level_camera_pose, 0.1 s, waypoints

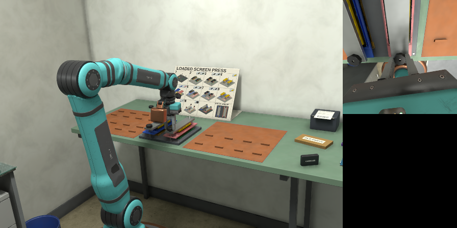R -48 603 1609, 0 100 0, 93 1 -37, 30. Base. Camera 683, -2 32 95, 100 7 0
R488651652500600500593501463030 B500500500

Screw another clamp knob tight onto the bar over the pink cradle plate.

R488651652500600500595500468040 B500499500
